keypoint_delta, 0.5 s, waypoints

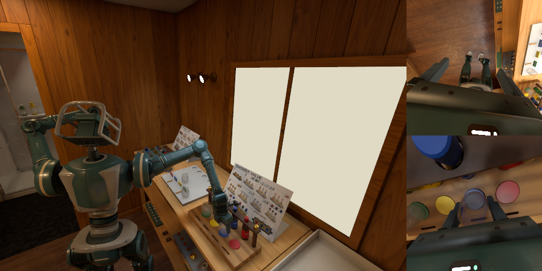R 114 811 767, 15 98 11, 56 0 -83, 57. L -695 458 1140, 0 100 0, 99 0 16, 110. Base. Camera 893, 0 34 94, 100 0 0

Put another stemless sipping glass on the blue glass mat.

R500510502504500494496500506 L500500500 B501500500
